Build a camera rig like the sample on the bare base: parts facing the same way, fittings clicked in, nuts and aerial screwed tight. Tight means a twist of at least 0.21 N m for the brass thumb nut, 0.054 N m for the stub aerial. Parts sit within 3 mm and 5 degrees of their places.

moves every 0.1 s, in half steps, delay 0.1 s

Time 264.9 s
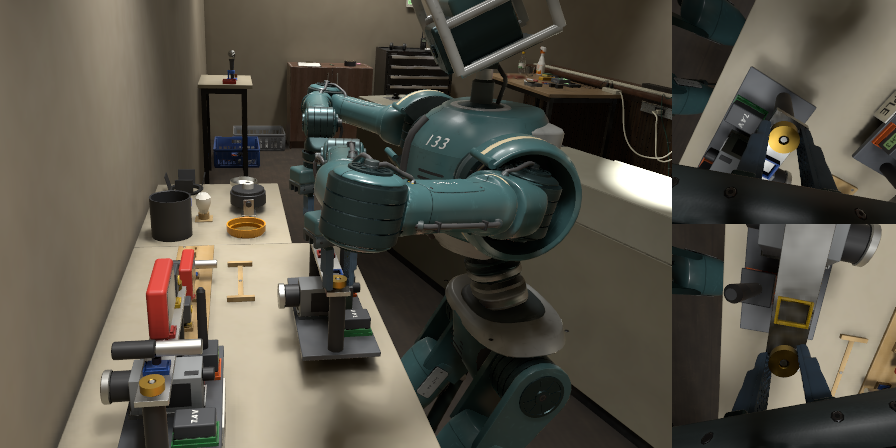C521 R496616546500600499411500455028e496563622 L506615479500600500408500461029e511555404

R497500501501616496500e500492500 L497500501500616500500e500504500
R497502501501616496500 L497500501500616500500
R497500501501616496500 L497500501500616500500
R497500501501616496500 L497500501500616500500
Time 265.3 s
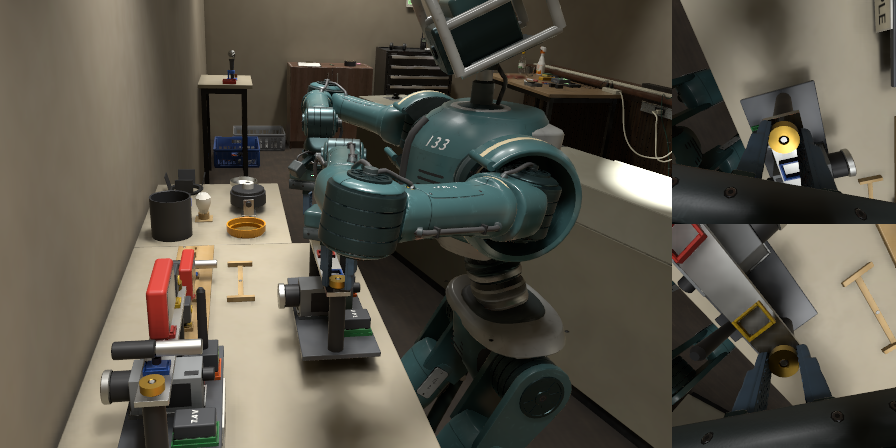C521 R496616546500600499407501536028e496562621 L506615479500600500409500542029e511557404

R497500501499616496500e503494499 L497500501500616500500
R497500501499616497500 L497500501500616500500
R497500501499616497500 L497500501500616500500
R497500501499616497500 L497500501500616500500e499502502
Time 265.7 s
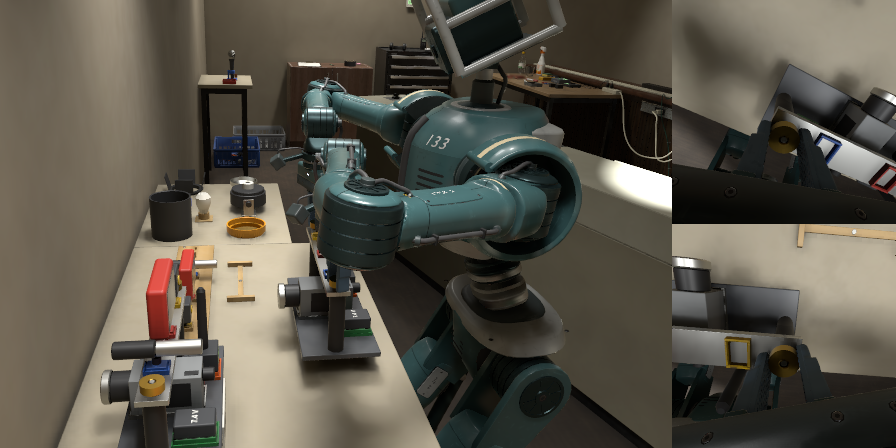C521 R496616546500600499464501593028e496562621 L506615479500600500470500595029e510560404

R497500501499616497500e504494501 L497500501499616502500
R497502501499616497500 L497500501499616502500
R497502501501616496500 L497500501500616500500
R497502501501618496500e500494500 L497500501498616499500
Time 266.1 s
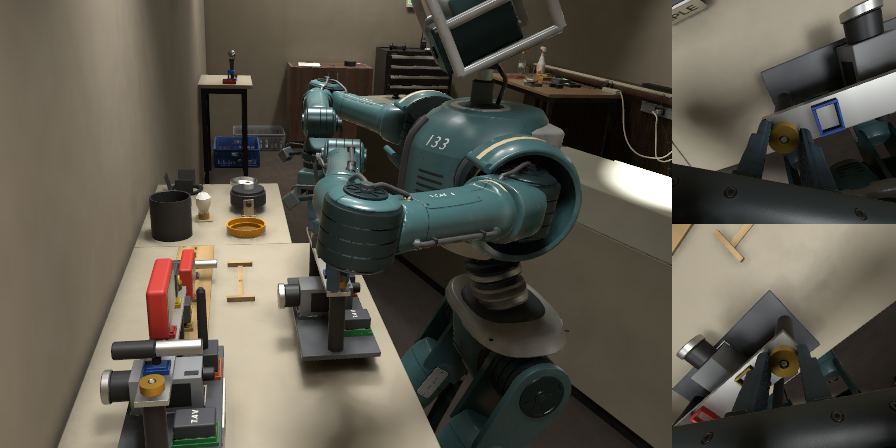C521 R496616546501600499554501584028e496561622 L506616479500600500560500580029e510562404

R497502501501616498500 L497500501499616502500
R497500501501608498500 L497500501499608502500
R497500501501570498500 L497500501500568500500
R497500501501528498500 L497500501500526500500
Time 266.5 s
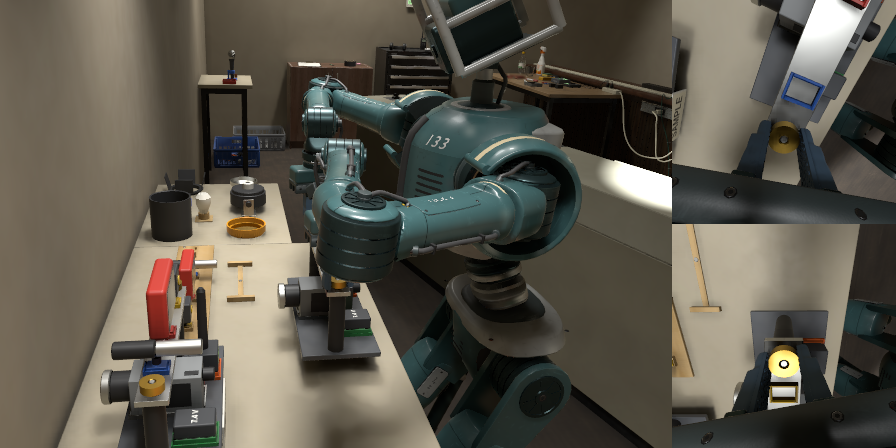C521 R496616546500600499596500529028e497560622 L506616479500600500597500523029e510564404

hold
hold
R497500501500454500510 L497500501500464500510
R497500501500406500500e501498503 L497500501500426500500
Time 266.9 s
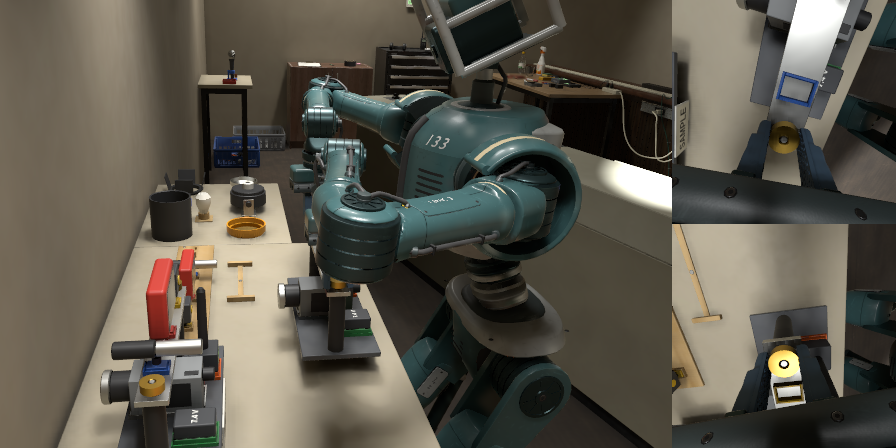C521 R496616546500600499593500537030e497560622 L506616479500600500596500529035e510564404

R498500499499384502500 L500500500500408500500e501486503
R500500500499384502500 L503500499500406500500
R502500501501384503500 L503500499500408500500
R500500500499384502500e498502499 L500500500500408500500
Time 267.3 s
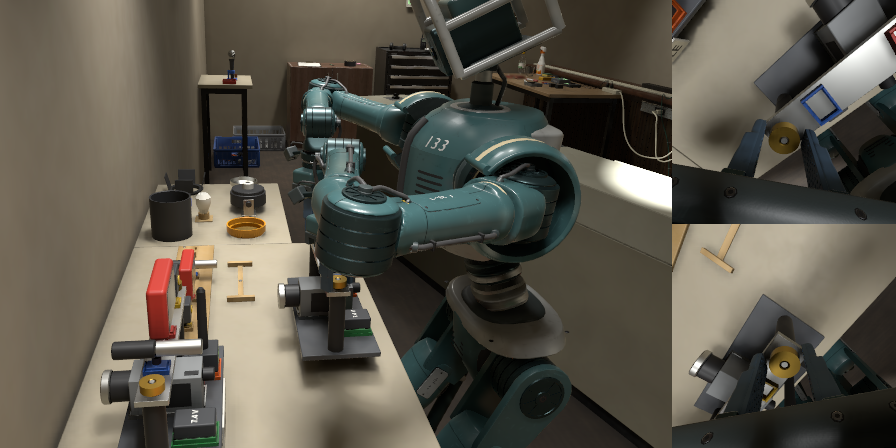C521 R496616546501600499545500589038e497561622 L506615479500600500564500577039e510562404

R500500500499384502500 L500500500500408500500
R500502500499386502500 L500500500500408500500
R500502500499384502500 L500502500500408500500
R500500500499384504500e502498501 L500500500500408500500
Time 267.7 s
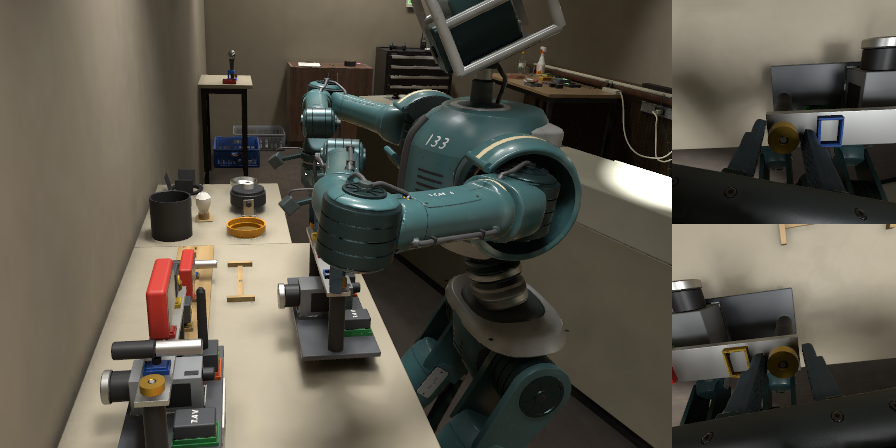C521 R496617546501600499454501589038e496562621 L506616479500600500494500600039e510561404

R500500500499384504500 L500500500499408502500e500490500
R500498500499384502500 L500500500499408502500
R500500500499384502500 L500500500500408500500e502486501
R500500500499384502500 L500500500502408501500
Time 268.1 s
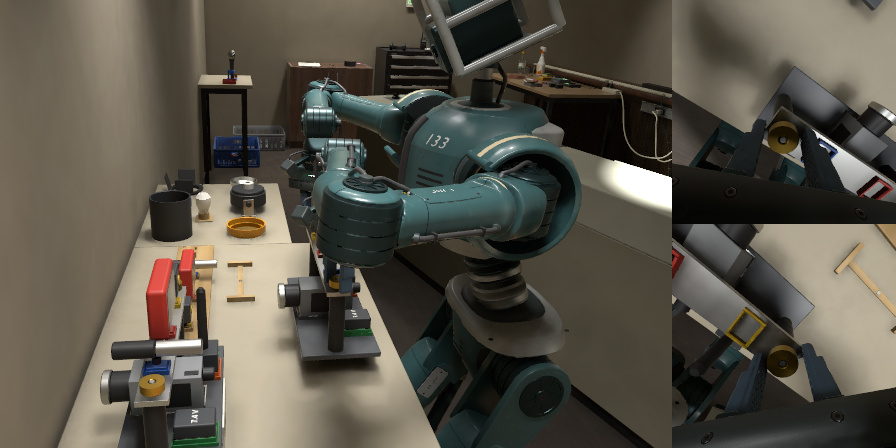C521 R496616546500600499403501525038e496562622 L506616479500600499434500575039e510559404

R500500500499386502500 L500500500502408501500
R500500500499386502500 L500500500500408500500
R500500500499384502500e500502500 L500500500500408500500
R500500500499384502500 L500500500500408500500
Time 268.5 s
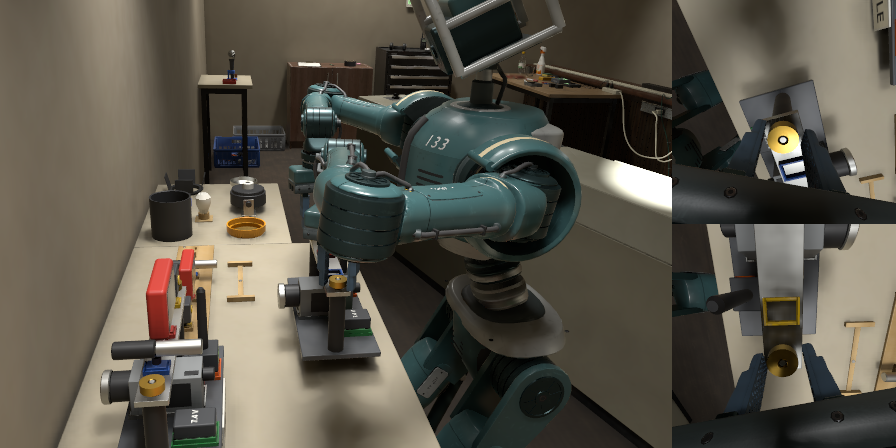C521 R496616546501600499411500454038e496564622 L506616479499600500403500526039e510558404

R500500500499384502500 L500500500500408500500e501484503
R500500500499384502500 L500500500500408500500
R500500500499384502500e499500497 L500500500502408501500
R500500500499386502500 L500500500502408501500
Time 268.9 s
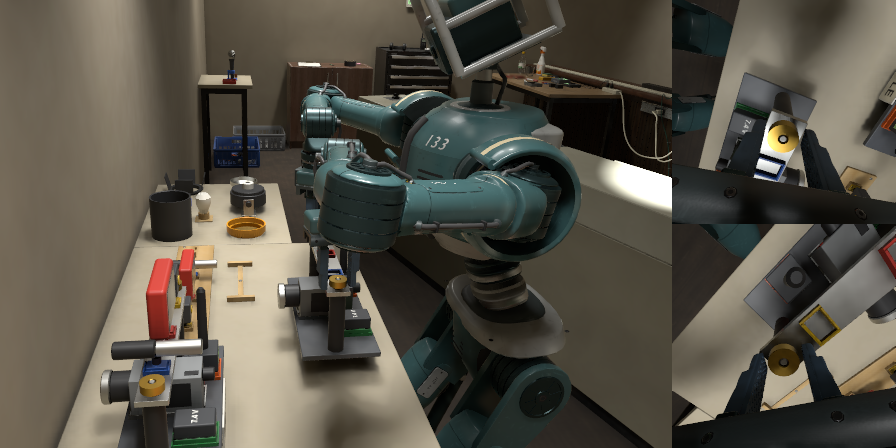C521 R496616546501600499485499401038e496564622 L506616479499600499412499453039e511555404

R500500500499384502500 L500500500500408500500
R500500500499384502500 L500500500500408500500
R499500502499384502500e500500500 L500500500500408500500e502490501
R500500500499384504500 L500500500502408501500
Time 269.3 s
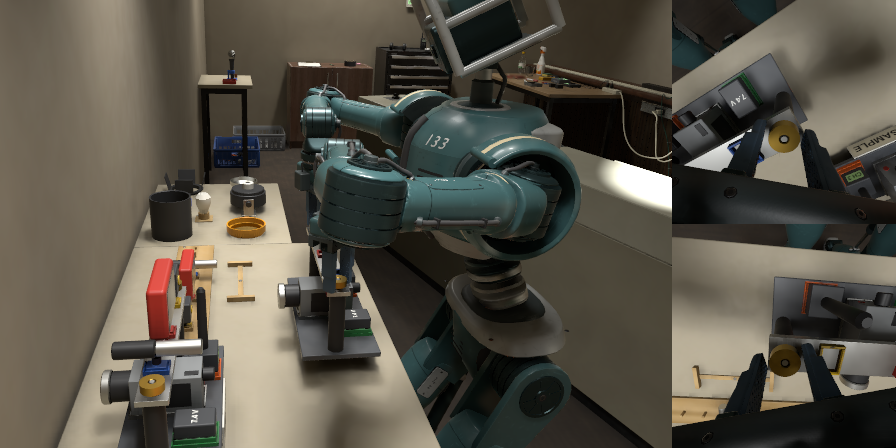C521 R496616546501600499555499416038e496565621 L506616479499600499452499412039e511554404

R500500500499386504500 L500500500502408501500
R500500500499400502479 L500500500500418500478e502488501
R500500500500476500500 L500500500500476500500
R500500500501562498500e500496500 L500500500500538500500
